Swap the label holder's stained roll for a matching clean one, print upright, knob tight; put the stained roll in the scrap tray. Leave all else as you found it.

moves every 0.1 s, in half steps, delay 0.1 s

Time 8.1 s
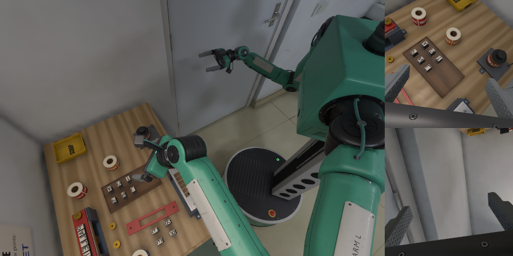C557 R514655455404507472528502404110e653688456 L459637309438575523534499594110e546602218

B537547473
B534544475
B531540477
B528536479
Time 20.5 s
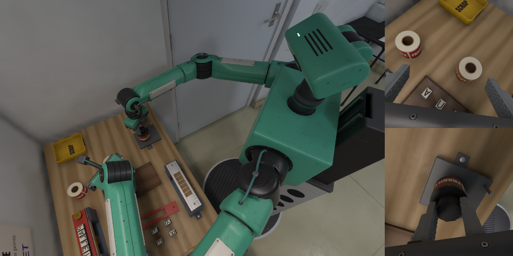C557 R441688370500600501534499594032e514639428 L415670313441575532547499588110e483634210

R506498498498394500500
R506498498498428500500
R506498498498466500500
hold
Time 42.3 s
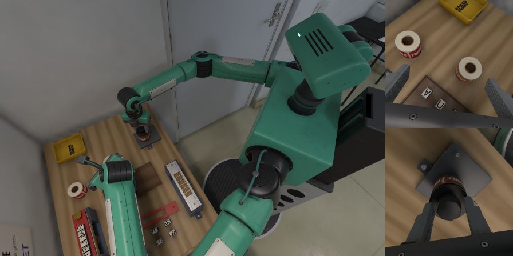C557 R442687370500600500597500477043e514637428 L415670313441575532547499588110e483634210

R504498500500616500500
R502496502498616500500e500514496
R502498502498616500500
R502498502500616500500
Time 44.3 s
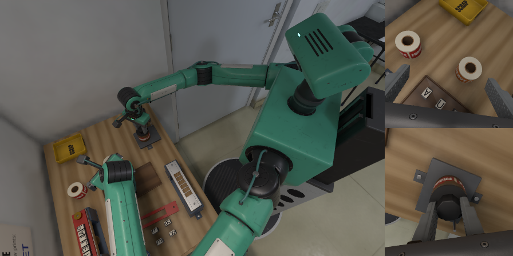C557 R442687370500600500409500542032e515648426 L415670313441575532547499588110e483634210

R502498500500388502500
R502498502500384502500
R502498502500384502500
R502498502500384502500
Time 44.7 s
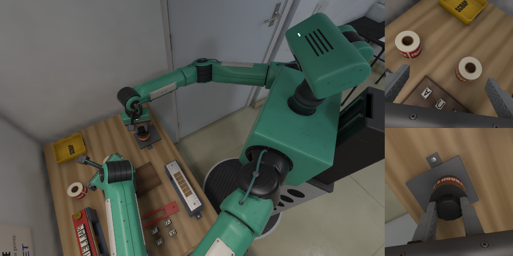C557 R442687370500600500406500465032e515645427 L415670313441575532547499588110e483634210

R502498500500384502500
R502498500500384502500
R502498500500384502500e500498498
R502498500498384504500
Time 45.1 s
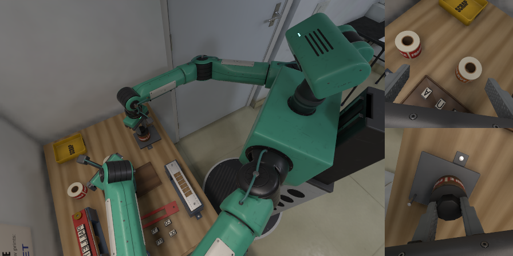C557 R442687370501600501463501407032e514641427 L415670313441575532547499588110e483634210

R502498500498384502500
R502498500498384502500
R502498500498384502500
R502498500498384502500
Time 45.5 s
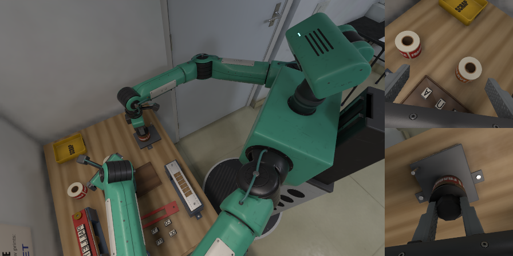C557 R442687370500600500544500410032e514640428 L415670313441575532547499588110e483634210

R502498500500384502500
R502498500500384502500
R502498500500384502500
R502498500500384502500
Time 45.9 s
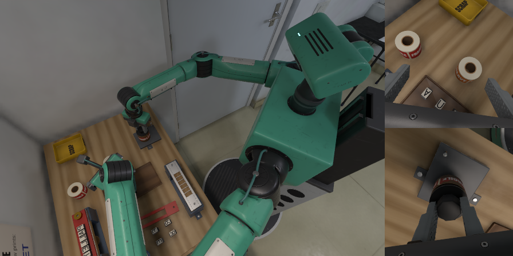C557 R442687370500600500596500472032e514637428 L415670313441575532547499588110e483634210

R502498500500384502500
R502498500500384502500
R502498500500384502500
R502496500500384502500e500500498
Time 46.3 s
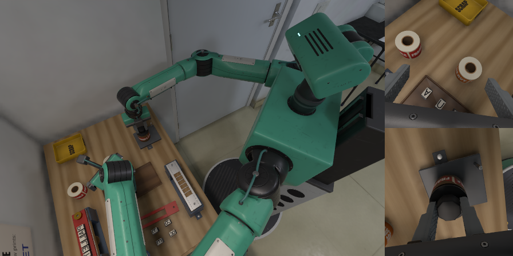C557 R442687370500600500585499553032e514635429 L415670313441575532547499588110e483634210

R502496500498384502500
R502496500498384502500
R504494500500384502500
R504494500500390502500
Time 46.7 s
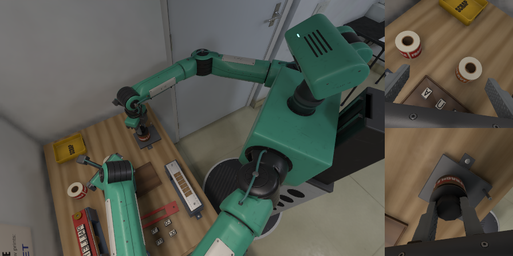C557 R442686370500600500518500598032e514635429 L415670313441575532547499588110e483634210

R502496500500424502500
R502498500500462500500
R502498502500486500500
hold
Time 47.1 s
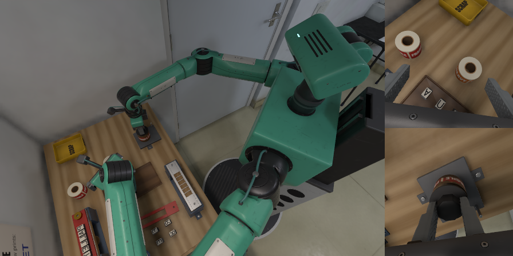C557 R442686370500600500471500596032e514633429 L415670313441575532547499588110e483634210

hold
R504498500
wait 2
R502484502
R502470502 L504496504
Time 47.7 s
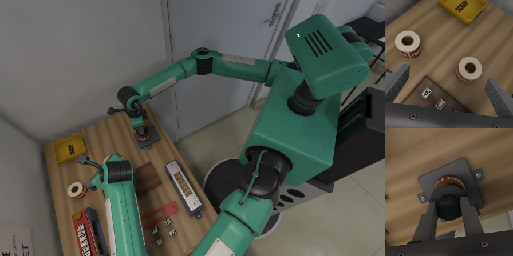C557 R442686370500600500471500596032e514634429 L415670313441575532547499588110e483634210

R502458506500502502500 L510498514500504500500
R502456512500504506500 L517502532500508500494
R499466528498510514500 L529506557500514502500
R499482544496514520500 L538508577500518502492
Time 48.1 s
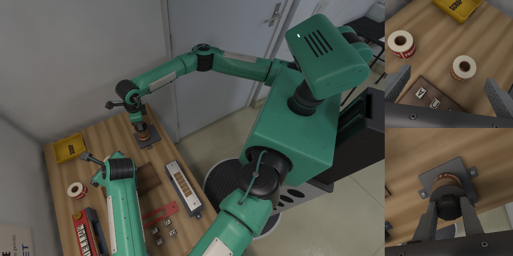C557 R441678371497600500473499596032e515630430 L417670317443575534550499587104e482635211

R497490562495520526500 L546510589500522502500
R494492572495522532500 L550512593500524500494e457522549
R494490578495524534500e544514577 L554516593500524500500
R496490578495524534500e550520575 L556516593502524502494
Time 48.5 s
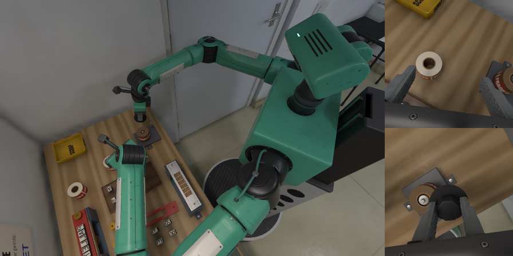C557 R440676384476597499487498599032e521629445 L426673336448574543563500577093e473640220

R494492576495524536500 L560520589502526502500
R494490576495524536500 L560520587500526502495
R496492568497522530500 L558524579500522500500
R497490560497518526500 L554520573500520500500
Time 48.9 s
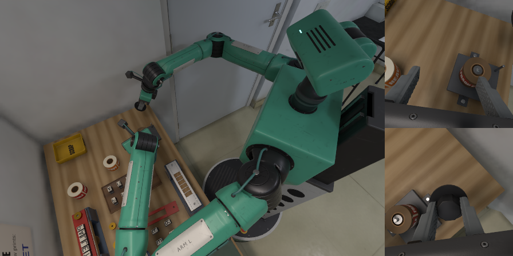C557 R439675400453588501505501600032e532633460 L437678354456574551576500565082e466645232

R499492542498512520500 L543516555500516500500
R501494528498508512500 L531510537502512500500
R502496514500504506500 L516504516
L506500504500502500497
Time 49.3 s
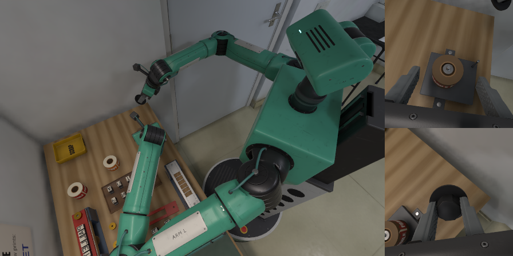C557 R438673408443582504513504599032e539635467 L445681365462573556582500557082e462651241

hold
hold
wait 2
L498510506
L492524512500498502497
